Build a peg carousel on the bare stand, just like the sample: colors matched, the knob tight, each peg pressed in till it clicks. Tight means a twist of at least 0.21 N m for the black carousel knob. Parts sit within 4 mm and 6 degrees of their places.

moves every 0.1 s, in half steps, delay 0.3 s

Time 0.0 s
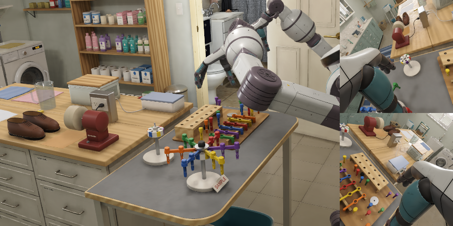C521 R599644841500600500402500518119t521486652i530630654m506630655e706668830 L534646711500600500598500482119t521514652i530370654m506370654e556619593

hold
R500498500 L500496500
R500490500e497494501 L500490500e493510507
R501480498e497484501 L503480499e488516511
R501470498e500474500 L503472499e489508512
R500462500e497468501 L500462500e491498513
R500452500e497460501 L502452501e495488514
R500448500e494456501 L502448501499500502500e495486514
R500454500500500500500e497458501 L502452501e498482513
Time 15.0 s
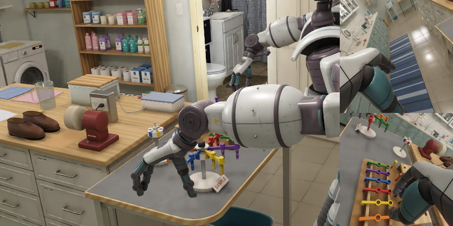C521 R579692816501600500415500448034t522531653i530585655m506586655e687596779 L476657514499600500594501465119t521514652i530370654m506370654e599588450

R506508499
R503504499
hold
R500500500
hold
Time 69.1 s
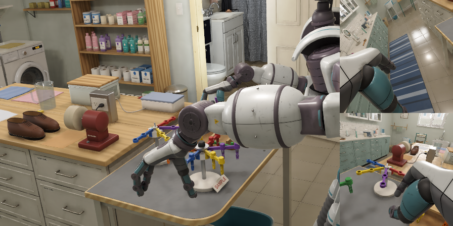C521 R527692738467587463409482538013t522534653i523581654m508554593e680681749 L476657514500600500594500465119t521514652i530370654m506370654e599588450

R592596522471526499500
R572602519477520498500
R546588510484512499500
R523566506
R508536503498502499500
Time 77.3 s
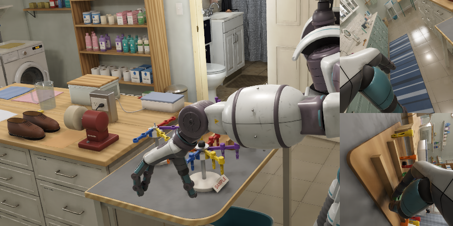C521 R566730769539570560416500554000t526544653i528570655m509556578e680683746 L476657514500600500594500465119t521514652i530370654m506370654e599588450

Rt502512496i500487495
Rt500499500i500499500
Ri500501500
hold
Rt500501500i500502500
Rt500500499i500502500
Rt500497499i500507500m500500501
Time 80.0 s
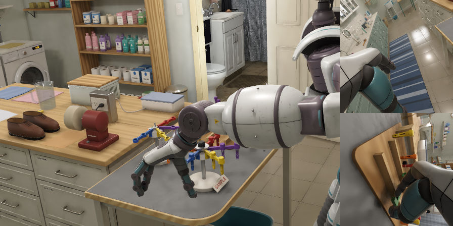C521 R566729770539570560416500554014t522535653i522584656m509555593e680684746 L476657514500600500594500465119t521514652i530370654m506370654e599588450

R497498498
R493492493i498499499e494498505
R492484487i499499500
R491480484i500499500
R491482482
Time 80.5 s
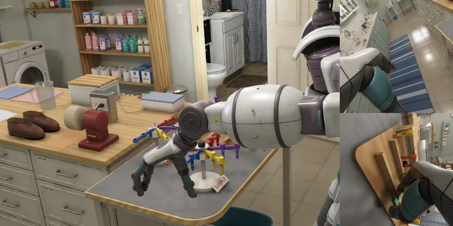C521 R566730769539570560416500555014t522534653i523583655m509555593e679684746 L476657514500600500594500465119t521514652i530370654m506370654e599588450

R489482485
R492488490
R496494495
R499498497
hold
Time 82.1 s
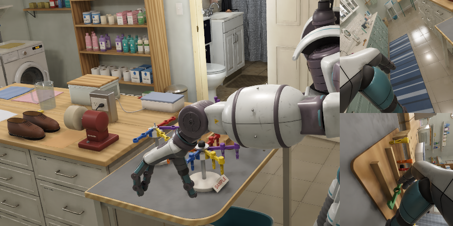C521 R563724765539570559416500555118t522488652i529628654m505625655e676685746 L476657514500600500594500465119t521514652i530370654m506370654e599588450

R497496505491492499500t500503501i500495501m500494500
R495494511482484495500t500506501i500491501m500490500
R491488523471470489500t500509501i500489501m500489500
R488484531460458487500t500510501i500489500m500490500
R487478537454448490500t500510500i500490500m500490500
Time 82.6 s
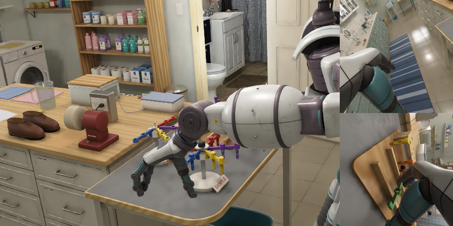C521 R563724765538572558414503552118t522488652i530626654m505627655e676684747 L476657514500600500594500465119t521514652i530370654m506370654e599588450

R485480539451444490500t500511500i500490500m500489500
R484482537451442493500t500510500i500490500m500489500
R484482537455440495500t500510500i500489500m500489500e512394557
R485486536457440499500t500510500i500489500m500489500e504434532
R485492536460440501500t500510500i500489500m500489500e491460523
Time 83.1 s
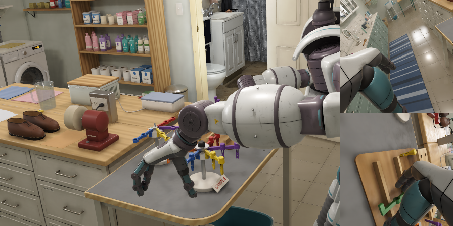C521 R560721773527586544404525508084t522504653i530609655m505609655e682663763 L476657514500600500594500465119t521514652i530370654m506370654e599588450

R483494539462440505500t500509500i500489500m500489500e477478518
R485502539464438507500t500509500i500489500m500489500e465504512
R483502539467438509500t500509500i500494500m500493500e453532501
R485506536470438511500t500510500i500495500m500494500
R485504529478446511500t500502500i500499500m500499500
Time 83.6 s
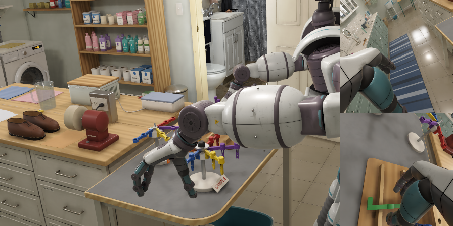C521 R555719780510597522416520450052t522519654i529591655m505592655e681646772 L476658514500600500594500465119t521514652i530370654m506370654e599588450

R489506519484460509500t500505499i500493499m500496499
R493504510491476506500t500501500i500498500m500498500
Rt500505500
R500500500t500505500i500498500m500499500
Rt501514497i500492498m501495498
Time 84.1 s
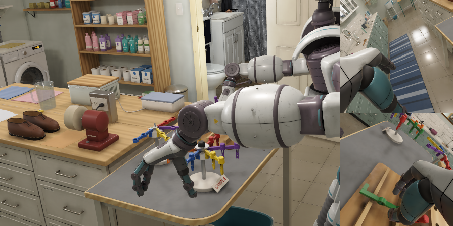C521 R551720787496600504445501416035t522528653i529583654m505584654e669655772 L476657514500600500594500465119t521514652i530370654m506370654e599588450

Rt499501500i500501500m501500500
R501508498499500497500m500501500
R501518498
R502532497502500497500
R502542497502502497500
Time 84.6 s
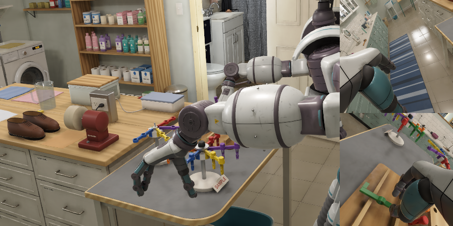C521 R551720787495600503447500415024t522537652i529580654m506582654e667656771 L476657514500600500594500465119t521514652i530370654m506370654e599588450

R502542497
R501532498
R500516500
hold
hold
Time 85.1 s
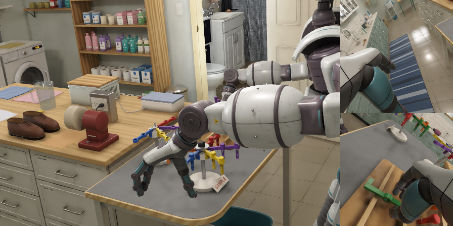C521 R552729787498600503446501416030t521533653i529583655m506583654e666659770 L476657514500600500594500465119t521514652i530370654m506370654e599588450

Rt500501500
Rt500505500i500496500m500497500
Rt500506500i500495500m500496500
Rt500505500i500495500m500496500
Rt500505500i500495500m500496500
Rt500504500i500495500m500496500
Rt500505500i500495500m500496500
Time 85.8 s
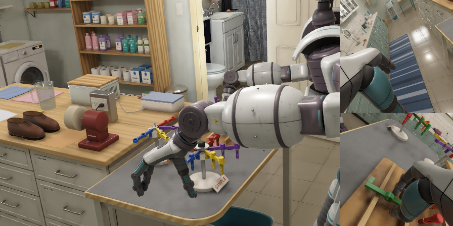C521 R552730787498600503446502416023t521536653i529580655m506581654e666660769 L476657514500600500594500465119t521514652i530370654m506370654e599588450

Rt500505500i500495500m500496500
Rt500505500i500495500m500496500
Rt500500499i500499500m500496501
Rt500502499i500498499m500501500
Rt501512496i500492497m500498498
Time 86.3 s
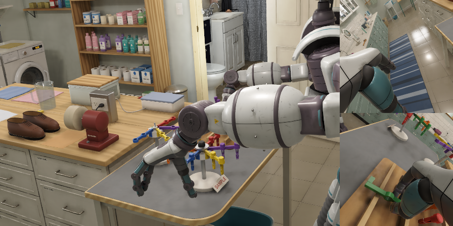C521 R552730787498600503446502416011t521543654i529573655m506575654e666660769 L476657514500600500594500465119t521514652i530370654m506370654e599588450

Rt502521493i500486495m500495497
Rt503526491i500483494m501492497
Rm501492497
hold
Rm500492496
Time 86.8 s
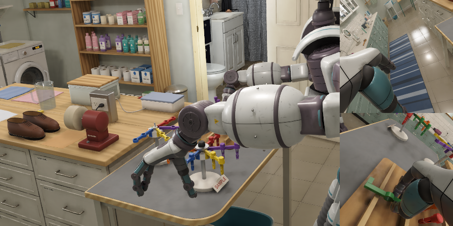C521 R552730787498600503446502416007t521545653i530572655m506573654e666660769 L476657514500600500594500465119t521514652i530370654m506370654e599588450

R500492500t503523491
R499480502
R497460498504500498500
R495442494506500495500
R483444479516500487500
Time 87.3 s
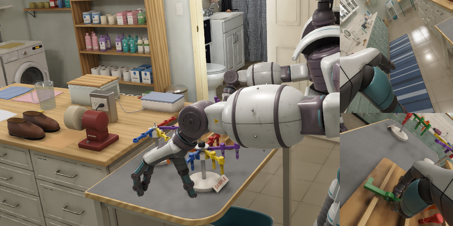C521 R552730787498600503446502416006t521546653i531571655m506573654e666660770 L476657514500600500594500465119t521514652i530370654m506370654e599588450

R470460459529500476500
R456486440543502466500
R446502434553502462500
R441514427559502458500
R440516425562502456500
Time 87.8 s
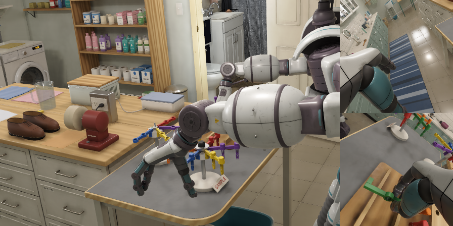C521 R549719783507599515447516417006t522546653i531571655m506573654e663654773 L476657514500600500594500465119t521514652i530370654m506370654e599588450

R444522430557502459500
R454530444546502469500
R470536462532500478500
R486534481
R498526492505500496500
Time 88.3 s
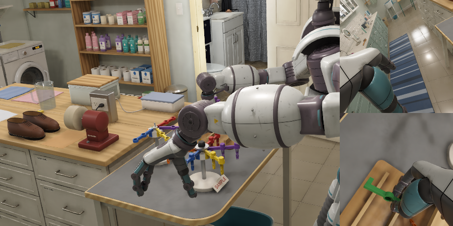C521 R537721768539572558461570440006t522546653i531571655m506573654e632664769 L476657514500600500594500465119t521514652i530370654m506370654e599588450

R503514499
hold
hold
hold
R500504500498502503500
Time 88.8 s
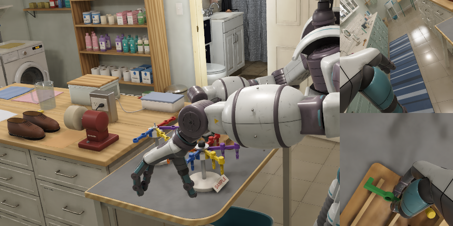C521 R534727763546558567468581452006t522546653i531571655m506573654e622669764 L476657514500600500594500465119t521514652i530370654m506370654e599588450

R501506503494504505500i498483493
R502508504494506505500
R502506504494508505500
R501504503
hold
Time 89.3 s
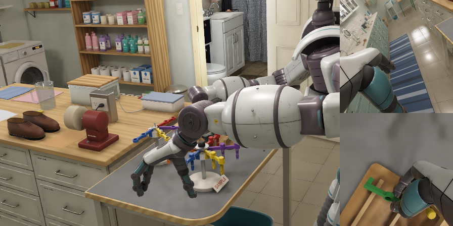C521 R533727763545560566466580450006t522546653i530571655m506573654e623669764 L476657514500600500594500465119t521514652i530370654m506370654e599588450

hold
hold
R500502500
hold
R500504500
R500506500
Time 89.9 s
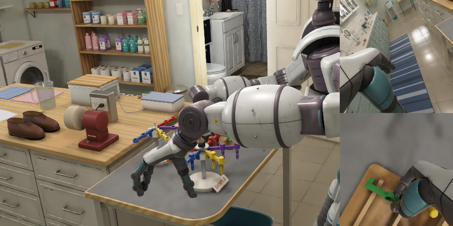C521 R534729764546563562462578449006t521546653i529571655m506573654e624670764 L476657514500600500594500465119t521514652i530370654m506370654e599588450

R500510500
R500510500
R500508500
R500500500
hold
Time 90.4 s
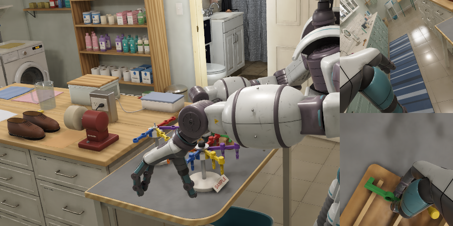C521 R534730764546563562462578450006t521546653i529572655m506573654e624670764 L476657514500600500594500465119t521514652i530370654m506370654e599588450

hold
hold
hold
hold
Rt502517495i500488496m500496499
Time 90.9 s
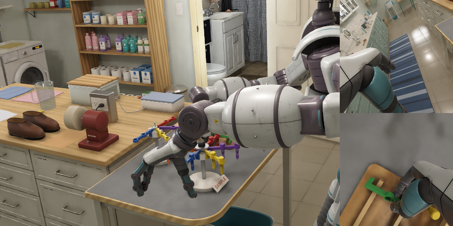C521 R534730764546563563462578450006t522545653i529571655m506572653e624670764 L476657514500600500594500465119t521514652i530370654m506370654e599588450

Rt501505499i500496499m500499500
Rt500499500i500501500m500500499
R500500500m500501500
Rt500500499i500501500
Rt500500499m500501500
Rt500497500i500503500m500504500
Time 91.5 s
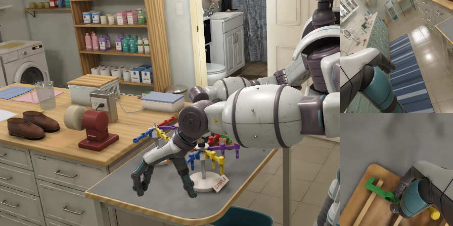C521 R534730764546563563462578450009t521543654i529573655m506573653e624670764 L476657514500600500594500465119t521514652i530370654m506370654e599588450

Rt500492500i500508499m500508500
Rt500492500i501509499m500508500
Rt500495500i501505500m500505501
hold
Rm500504501
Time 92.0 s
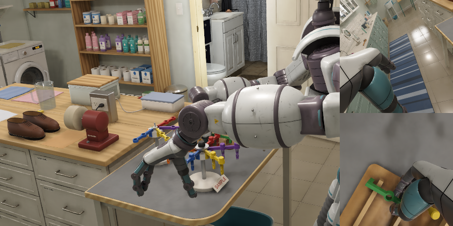C521 R534730764546563562462578449020t521538653i529578654m506578653e624670764 L476657514500600500594500465119t521514652i530370654m506370654e599588450

Rm500504501
hold
Rm500505502
hold
Rm500505502
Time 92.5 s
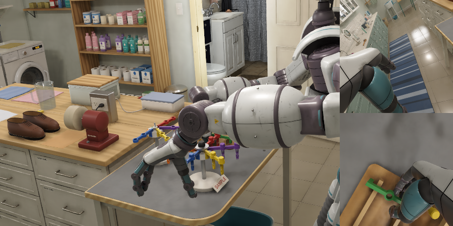C521 R534730764546563562462578450025t521535653i530581655m506580654e624670764 L476657514500600500594500465119t521514652i530370654m506370654e599588450

Rm500505502
R499502497m501506502
R498500496
R496496492
R492490487
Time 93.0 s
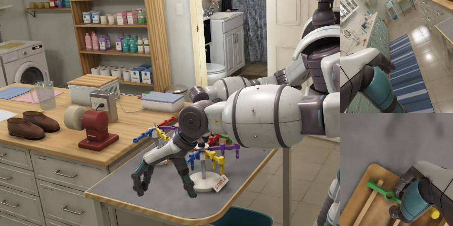C521 R534730764546563562462577450026t521535653i530581655m506581655e624670764 L476657514500600500594500465119t521514652i530370654m506370654e599588450

R487486484m499504500
R485482483m499500499
R487482484m499496499
R492486487
R494492491m500497499
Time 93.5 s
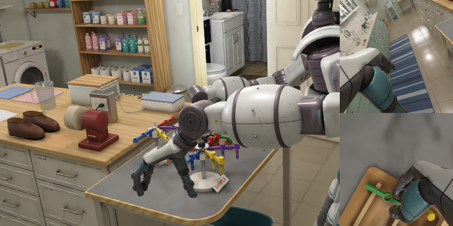C521 R532728761546563562462577449029t521535653i530581655m506586656e622670763 L476657514500600500594500465119t521514652i530370654m506370654e599588450

hold
Rm500499500
hold
hold
R500488500t500498500i500502500m500502500
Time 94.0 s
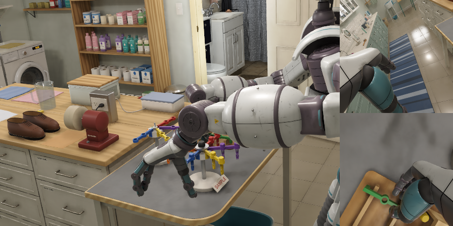C521 R530725759546563563462578449026t521535653i530581655m506582655e620671763 L476657514500600500594500465119t521514652i530370654m506370654e599588450

R500472500t500496500i500504500m500504500
R500448500e497476515
R502434501499500502500e496454531
R504432501495500504500e506440541
R513446499486500510500e525442542
R527474499472500519500e569456538
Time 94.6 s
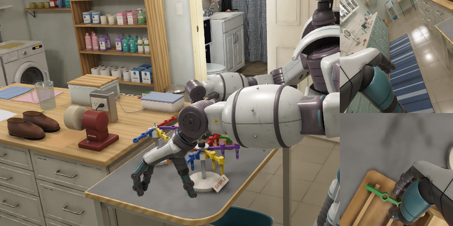C521 R530718758546563563462577449033t521531653i530585655m506585655e619669764 L476657514500600500594500465119t521514652i530370654m506370654e599588450

R542504500456500528500
R554528499446498536500
R556536497443498541500e651438532
R556542497441498542500e643422529
R550540501445498540500e623420520
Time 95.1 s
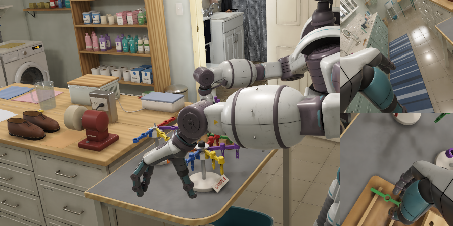C521 R535711757534582547452558434034t521531653i530585655m506586655e631657774 L476658514500600500594500465119t521514652i530370654m506370654e599588450

R540536501456500532500e592444508
R527524504468502524500
R514518500481500514500
R506508502
hold
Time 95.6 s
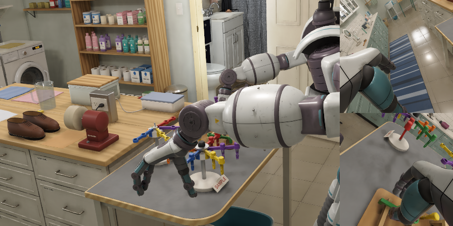C521 R546721755504600507443508418034t521530653i530585655m506586655e662641779 L476657514499600500594501465119t521514652i530370654m506370654e599588450

hold
R499514497t500502500i500498500m500498500
R499528497497500501500t500505500i500495500m500495500
R499534497t500505500i500494500m500494500
R500526500t500504500i500494500m500494500
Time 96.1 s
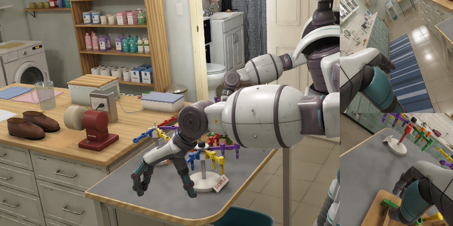C521 R547723755500600502443502418034t521531653i530585655m506586655e666639779 L476657514500600500594500465119t521514652i530370654m506370654e599588450

R500514500t500504500i500494500m500494500
Ri500494500m500494500
R500500500t500504500i500494500m500494500
Rt500504500i500494499m500494499
Rt500504500i500494499m500494499
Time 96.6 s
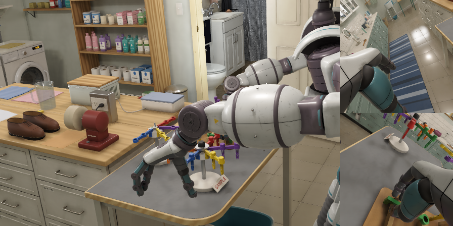C521 R547729754500600500443500418019t521537653i530577655m506577655e666643778 L476657514500600500594500465119t521514652i530370654m506370654e599588450

Rt500504500i500494500m500494500
Rt500499500
R500502500t500505499i500498499m500500499
Rt501515495i500494496m501498497
R500500500t502524492i499489495m501496497
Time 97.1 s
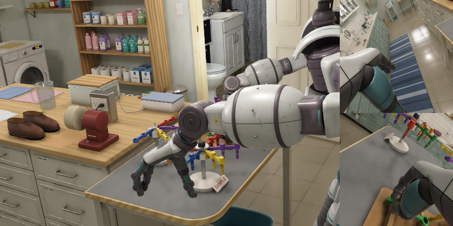C521 R547729754500600501443500418007t521541653i530569655m505568655e666643778 L476657514500600500594500465119t521514652i530370654m506370654e599588450

R500488500t503524491i499487494m501493497
R500470500t502522492i499485494m500492497
R496446499500502500500m500491496
R484428499
R459418496500506500500
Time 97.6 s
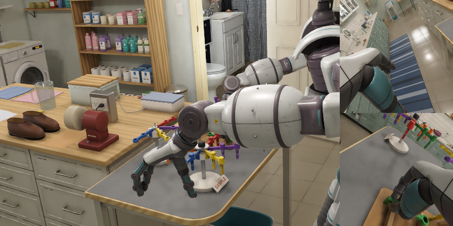C521 R547727754500600501443501418004t522544652i529569654m506569654e666643778 L476657514500600500594500465119t521514652i530370654m506370654e599588450

R432418492500510500500
R405422490498516499500
R388424490500518500500
R380428487500518500500
R378428486500520500500
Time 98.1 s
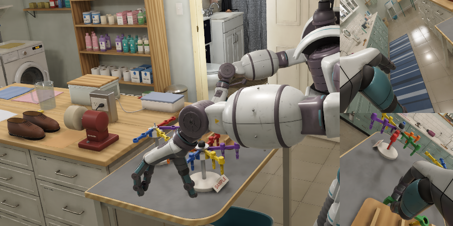C521 R538709753500600501439501421004t521544652i529569654m506568654e662640779 L476657514500600500594500465119t521514652i530370654m506370654e599588450

R374436485500520500500
R371446486502520501500e380522483
R365458484502522501500e377516478
R362466485502522501500
R361470483501522503500
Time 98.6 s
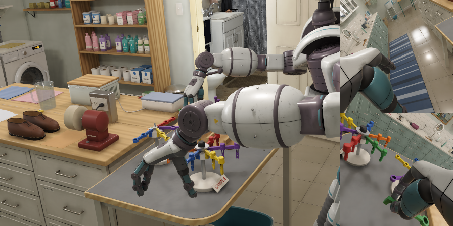C521 R506691750501600500426500433004t521544652i529569654m506568654e636651777 L476657514500600500594500465119t521514652i530370654m506370654e599588450

R362472485501522503500
R372482484501522503500
R387496487503518502500
R419524490503514502500
R450542495
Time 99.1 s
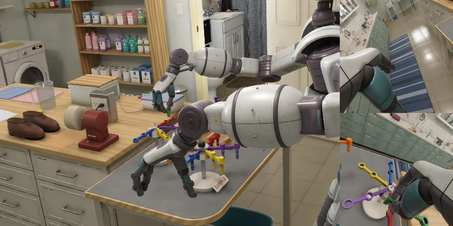C521 R472682746501600499415500448004t521544652i529569654m506568654e604653768 L476657514500600500594500465119t521514652i530370654m506370654e599588450

R480548501501504503500
R496536502501502503500
R502520501
hold
R500502500502500501500
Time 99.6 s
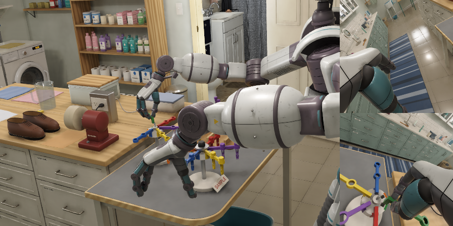C521 R456689744501600499411500455004t521544652i529569654m506568654e588655760 L476658514500600500594500465119t521514652i530370654m506370654e599588450

hold
hold
R502502501
R502504501501502503500
R500508500501504506500
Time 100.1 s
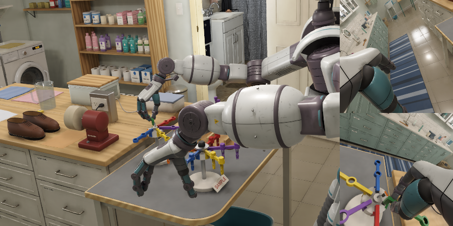C521 R456690744500600500410500456004t521544652i529569654m506568654e588656760 L476657514500600500594500465119t521514652i530370654m506370654e599588450

R501510498501504506500
R503512499501504506500
R502514501
R500514500501502503500
R498510499
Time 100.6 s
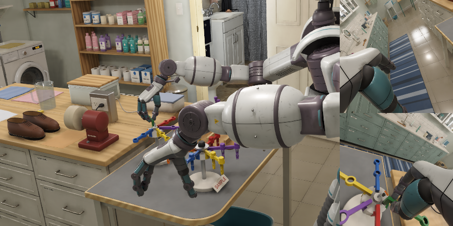C521 R456692744497600500409497458004t521544652i529569654m506568654e590657760 L476657514500600500594500465119t521514652i530370654m506370654e599588450

R500512500
R500514500
R500514500
R500512500
R500512500
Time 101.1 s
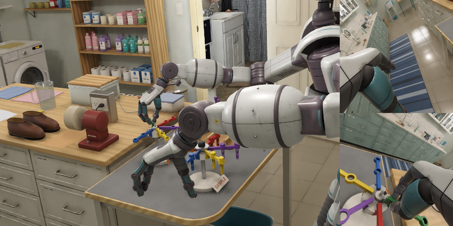C521 R456695744495600501409496459004t521544652i529569654m506568654e592659760 L476657514500600500594500465119t521514652i530370654m506370654e599588450

R500510500
R500510500
R500508500
hold
hold
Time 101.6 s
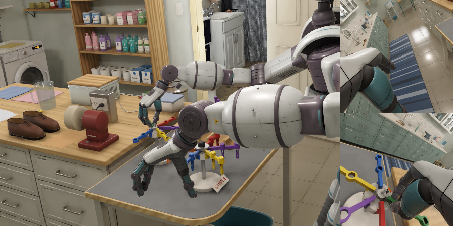C521 R456698744495600501409496459004t521544652i529569654m506568654e593660759 L476657514500600500594500465119t521514652i530370654m506370654e599588450

Rt501511497i500492497m500496498
R499506502t500499500i500499500m500499500
Ri500501500m500501500
hold
Rt500500499i500502500m500502500
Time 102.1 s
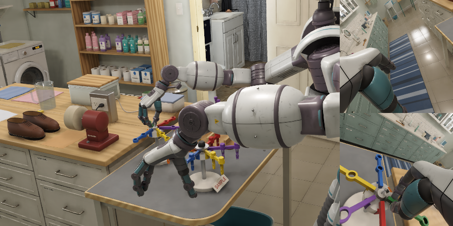C521 R456698744495600501409495459005t521543653i529569654m505569654e593661759 L476657514500600500594500465119t521514652i530370654m506370654e599588450

Ri500502500
Rt500496500i500507501m500505500
Rt500491501i500514501m500511500
R502496501t500488501i501520501m500513500
R500484500t500488500i501524500m500513500
R499462502t500489500i501521499m500512500e498480510
R498446499t500489500i500509500m500511500e494474513
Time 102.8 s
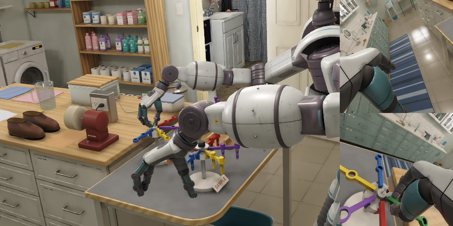C521 R456698744495600501409495459016t521538653i529573653m505575654e593661759 L476657514500600500594500465119t521514652i530370654m506370654e599588450

R500448500t500490500i500504501m500511500
R501464498t500494500i500500501
Rt500498500
R500494500i500499500
hold
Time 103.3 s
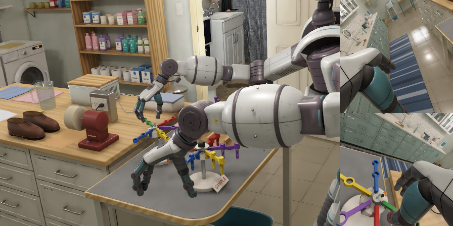C521 R456689744495600501409496459056t521520653i530599654m505595654e592657761 L476657514500600500594500465119t521514652i530370654m506370654e599588450

hold
hold
hold
Rt501499501i500502501m501499500
Rt500492502i498509502m501488496
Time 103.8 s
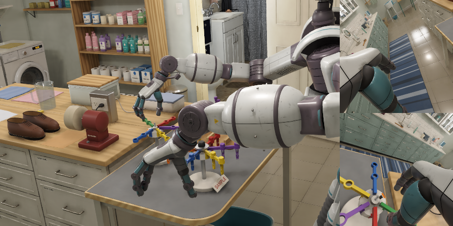C521 R456687744495600501409496459060t521518653i530598654m505599654e591656762 L476657514500600500594500465119t521514652i530370654m506370654e599588450

Rt500482501i495520501m501465475
Rt500476499i493522499m502459451
Rt501477497i494521496m502474453
Rt500485497m502490470
Rm501499486
Rm500498492
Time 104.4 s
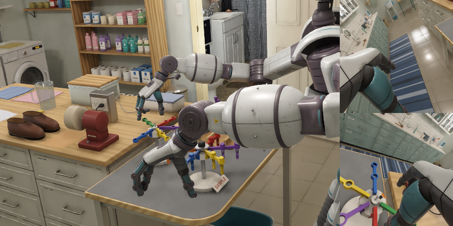C521 R456687744495600501409496459072t521497654i524621655m507558617e591656762 L476657514500600500594500465119t521514652i530370654m506370654e599588450

Rt500499500m500500495
hold
hold
hold
R514504512500494500500t500501500i499492502
